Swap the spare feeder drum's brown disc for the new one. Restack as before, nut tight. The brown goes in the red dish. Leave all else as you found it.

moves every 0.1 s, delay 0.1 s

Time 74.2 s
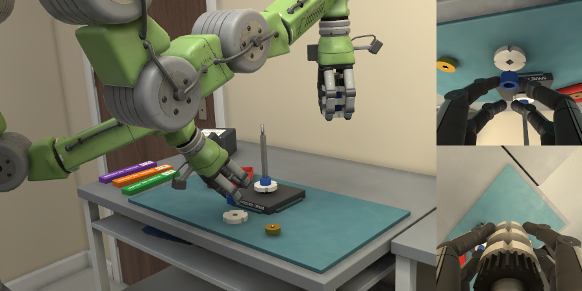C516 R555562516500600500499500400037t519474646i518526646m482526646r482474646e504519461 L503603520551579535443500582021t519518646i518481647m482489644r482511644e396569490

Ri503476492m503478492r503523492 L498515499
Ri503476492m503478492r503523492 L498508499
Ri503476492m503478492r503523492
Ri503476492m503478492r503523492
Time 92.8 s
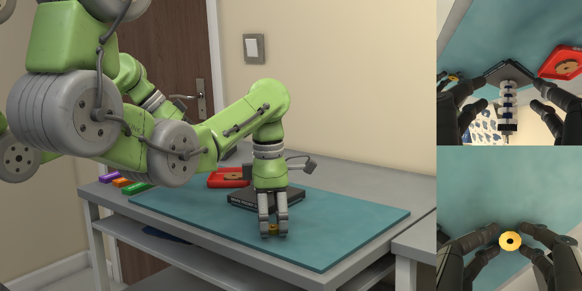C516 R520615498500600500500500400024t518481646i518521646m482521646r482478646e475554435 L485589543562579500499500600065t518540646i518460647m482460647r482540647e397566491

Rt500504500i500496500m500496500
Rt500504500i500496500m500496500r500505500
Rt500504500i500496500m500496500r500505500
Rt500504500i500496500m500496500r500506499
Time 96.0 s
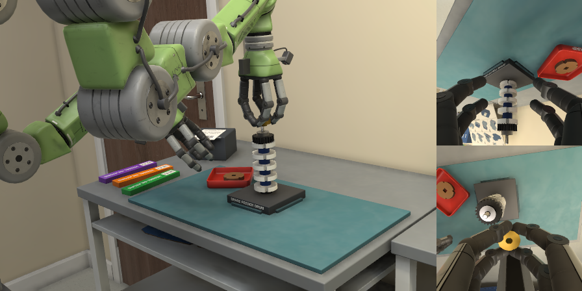C516 R520567534500600499572500430000t522497646i518512645m482506645r482493645e487520466 L485589544562579500499500600065t518540646i518460647m482460647r482540647e397566491

R499498515501467500500e503497514 Le501499501
R499499515501467500500e503497514
R499499514501470500500e503499514 Le500502500
R499499512501473500500e503498511
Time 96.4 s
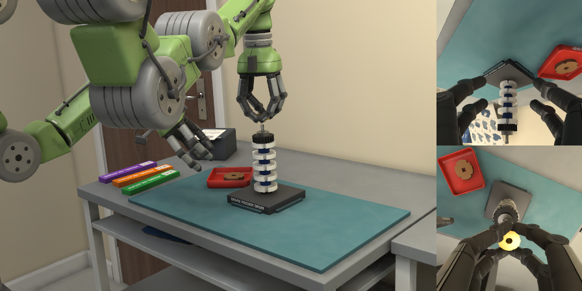C516 R520566540500600499594500466000t522497646i518512645m482506645r482493645e488519471 L485588543562579500499500600065t518540646i518460647m482460647r482540647e396566491

R499500509501480500500e502498508
Re501498504
hold
hold
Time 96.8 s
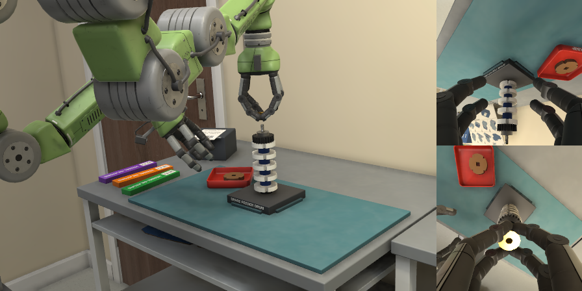C516 R520567544500600500599500488000t522497646i518512645m482506645r482493645e489517474 L485589544562579500499500600065t518540646i518460647m482460647r482540647e396566491

hold
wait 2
R500499498
hold
hold
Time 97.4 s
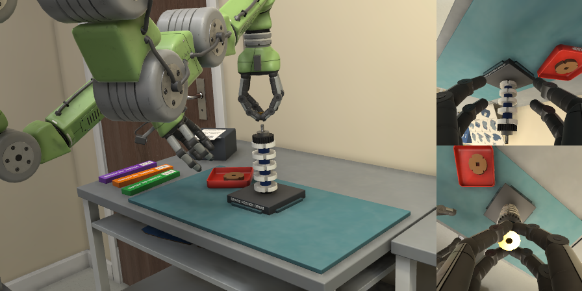C516 R520566543500600500599500487000t522497646i518512645m482506645r482493645e489518474 L485589544562579500499500600065t518540646i518460647m482460647r482540647e396566491

hold
R500503498
R499507498
R499509498
R499508499
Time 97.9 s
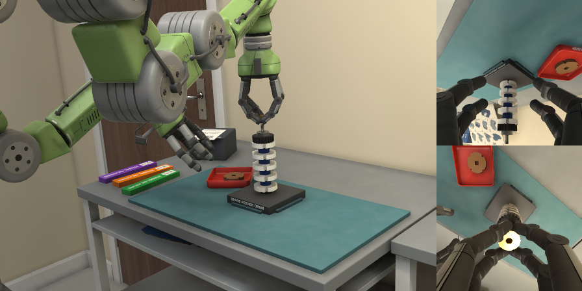C516 R520569543500600500599500487000t522497646i518512645m482506645r482493645e489519473 L485589544562579500499500600065t518540646i518460647m482460647r482540647e396566491

R500509499
R500508499500504499500
R500504498500523499500
R499501498500544500500
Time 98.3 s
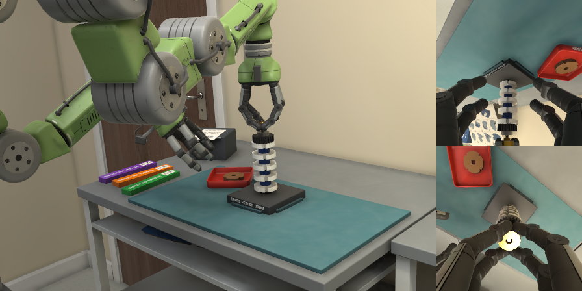C516 R520572543500600500598500482000t522498645i518512645m482506645r482493645e489521473 L485589544562579500499500600065t518540646i518460647m482460647r482540647e396566491

R499500499500555500500
R500500499500558500500
R500500499500558500500
R500500499500558500500
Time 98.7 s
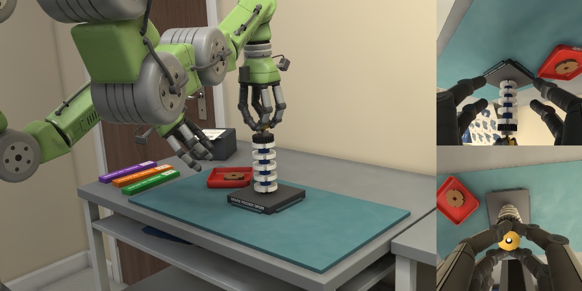C516 R520572543500600500548500412000t522498645i518512645m482504645r482494645e489526474 L485588543562579500499500600065t518540646i518460647m482460647r482540647e396566491

R500500499500557500500
R500500499500557500500
R501500498500558500500
R501500498500558500500
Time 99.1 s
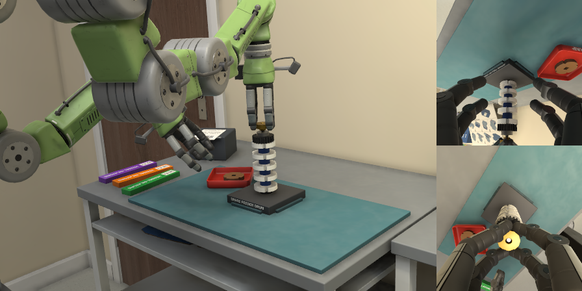C516 R520572543500600500478500403000t522498645i518512645m482504645r482494645e489530475 L485589544562579500499500600065t518540646i518460647m482460647r482540647e396566491

R501500498500558500500e501505502
R501500498500557500500e501500501 Le501502501
R501500497500557500500e501498499
R501500497500557500500
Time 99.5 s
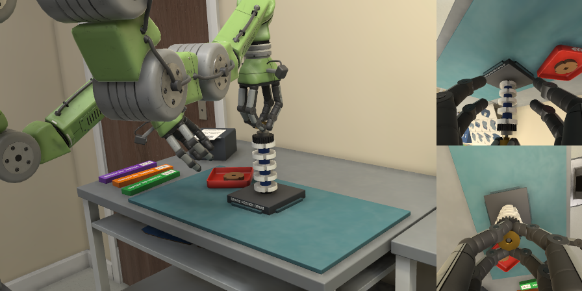C516 R520572544500600500408500460000t522498645i518512645m482504645r482494645e489532476 L485589544562579500499500600065t518540646i518460647m482460647r482540647e396566491

R501500497500558500500e501503501
R500500497500558500500e501501500
R500500496500558500500e501500500
R500500496501558500500e501501499
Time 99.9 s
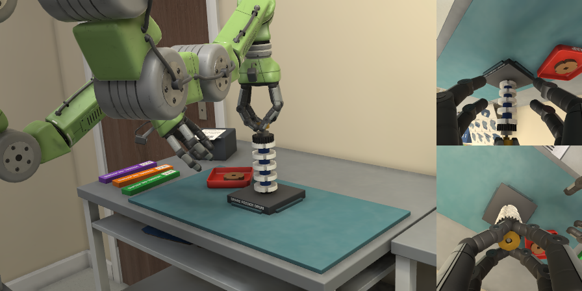C516 R520572544500600500405500532000t522498645i518512645m482504645r482494645e490532476 L485589544562579500499500600065t518540646i518460647m482460647r482540647e396566491

R499500496501558500500e501502499
R499500496500558500500e501500500
R499500497500557501500e501499501
R499500497500557500500
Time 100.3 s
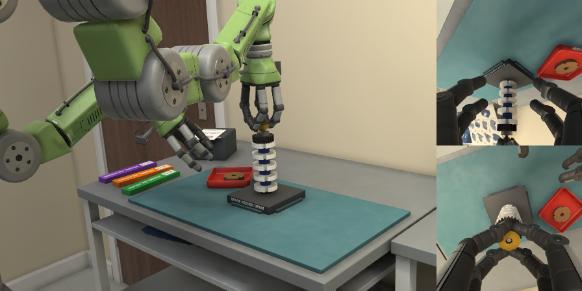C516 R520572544500600500460500592000t522498645i518512645m482504645r482494644e490533476 L485589544562579500499500600065t518540646i518460647m482460647r482540647e396566491

R498500497500558500500e500501500 Le501501501
R498500497500558500500e500500500
R498500497501557500500e500500500
R498500498500557500500
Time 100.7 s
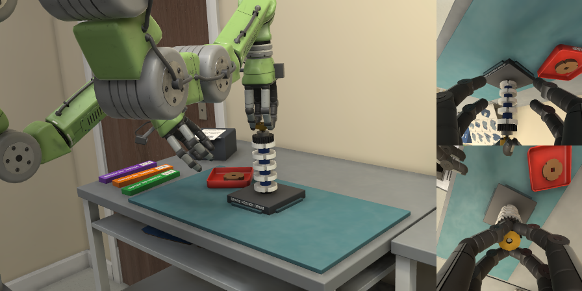C516 R520573543500600500541500591000t522498645i518512645m482504645r482495644e490533476 L485589544562579500499500600065t518540646i518460647m482460647r482540647e396566491

R498500498500557500500
R498500498500554500500e501506503
R498500498500535500500
hold
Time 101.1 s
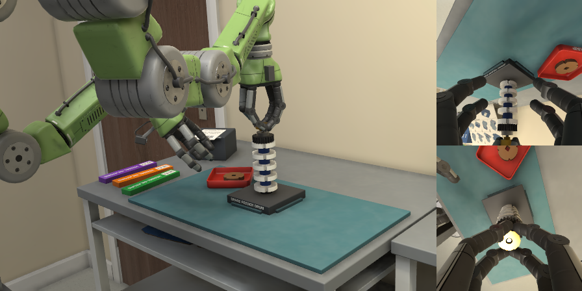C516 R520573543500600500593500536000t522498645i518512645m482504645r482495644e490535476 L485589543562579500499500600065t518540646i518460647m482460647r482540647e396566491

R499500499500502500500
hold
hold
Rt497508496m500488494r500511495
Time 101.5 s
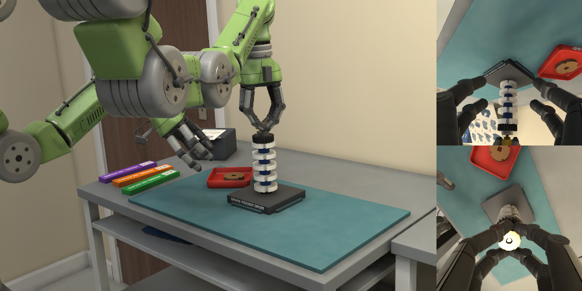C516 R520573543500600500595500532000t522498645i518512645m482504645r482495644e490535476 L485588543562579500499500600065t518540646i518460647m482460647r482540647e396566491

R499500499500499500500t497503498i500491497m500495497r500505497
Rt497492500i500501500m500506500r500494500
R499500499500498500500t497484501i500507501m500514502r500487502
R498500499500497500500t497483502i500508502m500515502r500486503
R498499499500492500500t497486501i500507501m500514502r500487503
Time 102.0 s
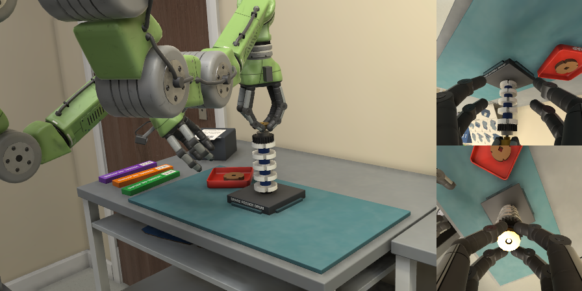C516 R520573543500600500594500534013t520487646i518516646m482512646r482487645e490535476 L485589544562579500499500600065t518540646i518460647m482460647r482540647e396566491

R500499498500474500500t499494501i500503501m500507501r500494501
R500499498500455500500t499500500m500501500r500499500
R500499498500445500500t500502500i500499500
R500499499500443500500t500502500m500498500r500502500
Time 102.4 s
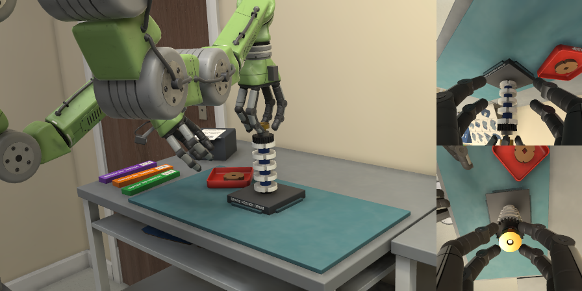C516 R520573543500600500570500571026t518479647i518520647m482521647r482479647e490534476 L485589544562579500499500600065t518540646i518460647m482460647r482540647e396566491

R500499499500443500500e500487498 Le501501501
R500499499500443500500
R500499499500443500500
R500500498500443500500
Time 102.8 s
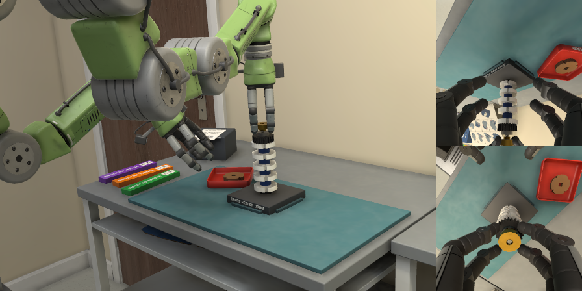C516 R520573543500600500484500599024t518480647i518520647m482520647r482481647e489529475 L485589544562579500499500600065t518540646i518460647m482460647r482540647e397566491

R500499498500443500500
R499499498500443500500
R499499499500443500500
R499499499500443500500
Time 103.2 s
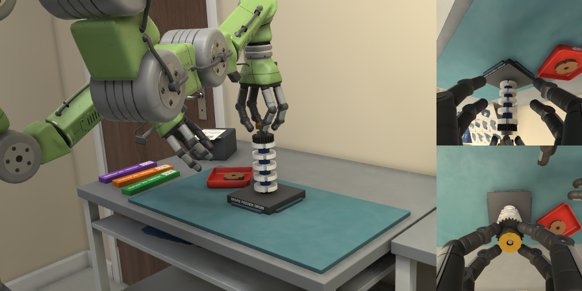C516 R520573543500600500423500564024t518480647i518520647m482520647r482481647e489526474 L485589544562579500499500600065t518540646i518460647m482460647r482540647e397566491

R500499499500443500500
R500499499500443500500
R500499499500443500500e500497501
R500499498500443500500
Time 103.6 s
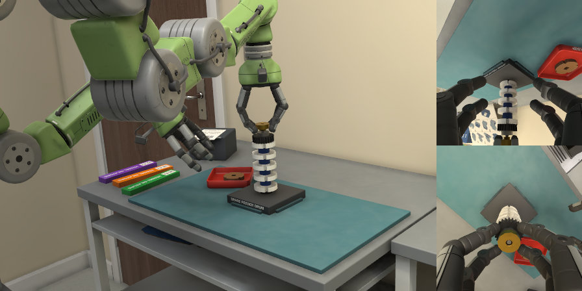C516 R520573543500600500401500486024t518480647i518520647m482520647r482481647e489522474 L485589544562579500499500600065t518540646i518460647m482460647r482540647e397566491

R499500498500443500500e500500499
R499499499501443500500e501501500
R500500499500443500500e501501500
R500499498500443500500e501500500
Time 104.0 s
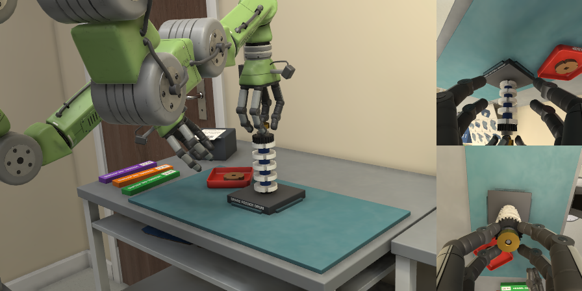C516 R520573543500600500443500418023t518480647i518520647m482520647r482481647e488522473 L485589544562579500499500600065t518540646i518460647m482460647r482540647e397567491

R500499498500443500500e501500500
R500500499500443500500e500500501
R500499499500443500500e501500500
R499499499500443500500
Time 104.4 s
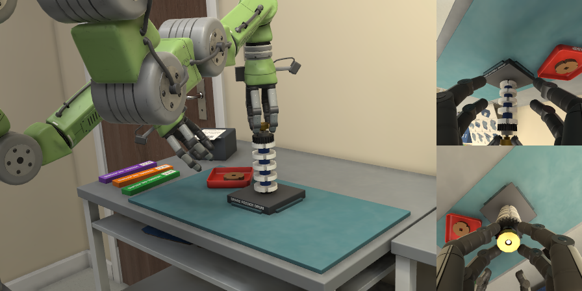C516 R520573543500600499532499405023t518480647i518520647m482519647r482481647e489522474 L485589544562579500499500600065t518540646i518460647m482460647r482540647e397567491

R499499498500443500500e500501500 Le501499501
R499500498500447500500e500505500
R500500498500466500500
R500499499
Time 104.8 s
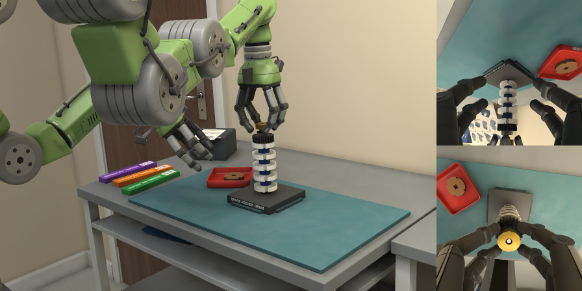C516 R520573543501600499585499448023t518480647i518520647m482519647r482481647e488522473 L485589544562579500499500600065t518540646i518460647m482460647r482540647e397567491

R500499499501498501500
hold
R500499498500500500500
hold
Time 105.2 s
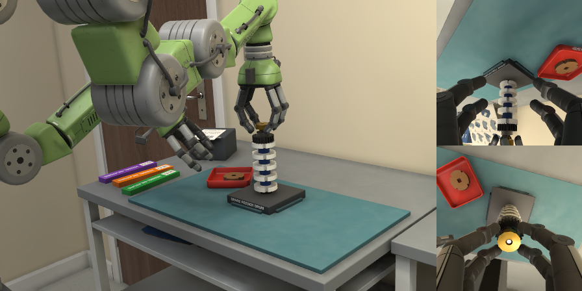C516 R520573543500600500586500449023t518480647i518520647m482519647r482481647e489522473 L485589544562579500499500600065t518540646i518460647m482460647r482540647e397567491

R499499499
Rt500504500i500497500m500497500r500504500
Rt500506500i500494500m500494500r500506500
Rt500506500r500506500
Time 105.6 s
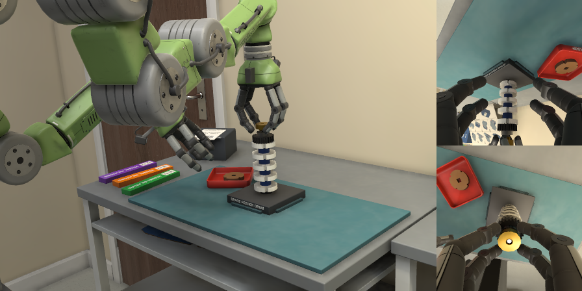C516 R520573543500600500586500449018t518484647i518517647m482517647r482484647e488522473 L485589544562579500499500600065t518540646i518460647m482460647r482540647e397567491

Rt500506500i500494500m500494500r500506500
Rt500501500i500499500m500494500r500506500
Rm500494499r500506499
Ri500500499m500499499r500507499
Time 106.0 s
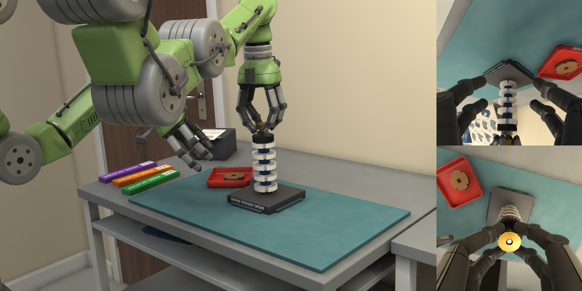C516 R520573543500600500586500449013t518486647i518515647m482512647r482489648e488522473 L485589544562579500499500600065t518540646i518460647m482460647r482540647e397567491

Rt500504498i500495498m500496498r500504498
Rt500509497i500489496m500491496r500509496
Rt500512495i500483493m500484493r500514493
R500499499500504500500t500509496i500486495m500488495r500511495
R500499498500523500500t500508497m500489496
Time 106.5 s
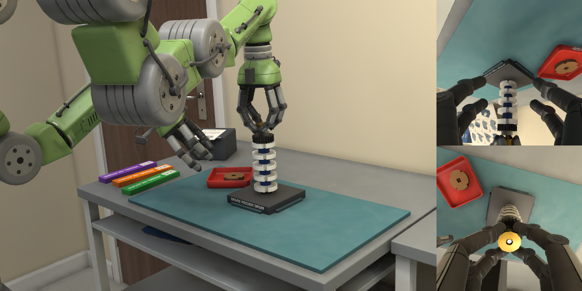C516 R520573543500600500586500449009t519488646i518513646m482509646r482492646e488522473 L485589544562579500499500600065t518540646i518460647m482460647r482540647e397567491

R500498498500544500500i500489496m500490496
R500499499500555500500t499508497i500488495m500489496r500511495
R500499499500558499500t499509496i500487494m500488495r500513494
R500499498500558499500t499510495i500485493m500486493r500514493
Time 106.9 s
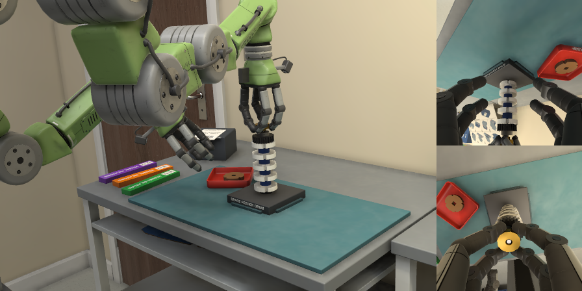C516 R520573543500600499549500413007t519489646i518512646m482508646r482492646e489525474 L485589544562579500499500600065t518540646i518460647m482460647r482540647e397567491

R500499498500558500500t499511495i500484493r500515493
R500499498500558500500
R500498498500558500500i500485494
R500498498500558500500
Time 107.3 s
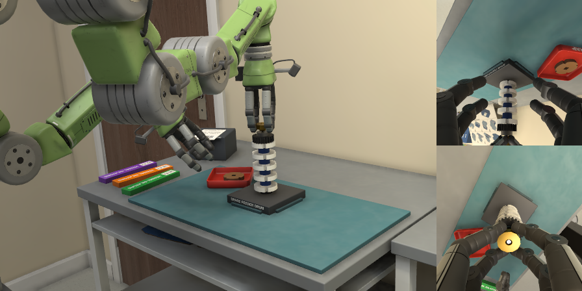C516 R520573543500600500468499405006t519489646i518511646m482508646r482492646e489530475 L485589544562579500499500600065t518540646i518460647m482460647r482540647e397567491

R500499498500558500500
R500499497500558500500e501504502
R500499497500557500500
R500499497500557500500e501500502
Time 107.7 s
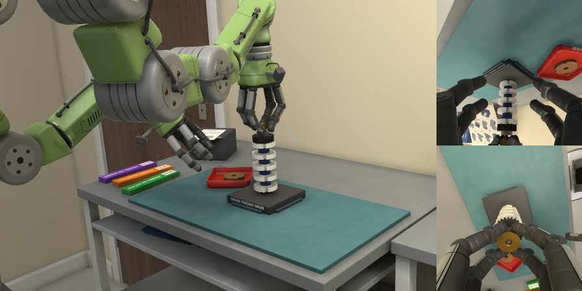C516 R520573544500600500408500460005t519489646i518511646m482508646r482492646e490533476 L485589544562579500499500600065t518540646i518460647m482460647r482540647e397567491

R500499497500558500500e501498501
R500499497500558500500e500498501
R500499497500558500500e501500502
R499499497500558500500e501500502
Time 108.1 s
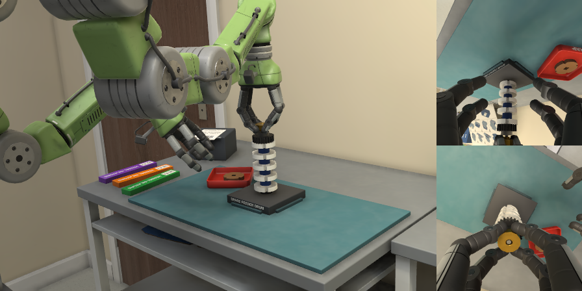C516 R520573544500600500414500550005t519490646i518511646m482508646r482492646e490534476 L485589544562579500499500600065t518540646i518460647m482460647r482540647e396566491

R499499497500557500500e501500500
R499499497500557500500e501500501
R499499497500558500500e501500501
R499499497500558500500e501500500
